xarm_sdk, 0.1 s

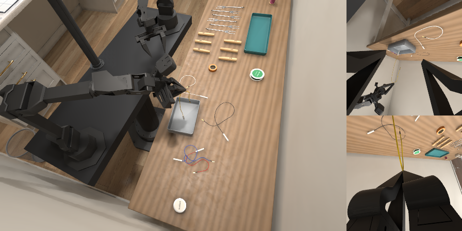R 470 -164 274, 57 57 -59, -71 70 -1, 0. L 228 60 164, 57 -52 -64, 68 74 0, 66. Camera 653 -506 818, -28 38 -88, 90 42 -11
right.set_servo_cartesian([469.6, -163.6, 274.0, -178.9, 53.5, -133.6])
right.set_gripper_position(0)
left.set_servo_cartesian([228.2, 59.7, 163.5, 179.7, 50.2, 137.2])
left.set_gripper_position(850)

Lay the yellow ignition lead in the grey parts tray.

right.set_servo_cartesian([486.9, -175.5, 252.3, -179.0, 50.5, -132.2])
left.set_servo_cartesian([228.3, 59.5, 163.4, 179.9, 50.2, 137.3])
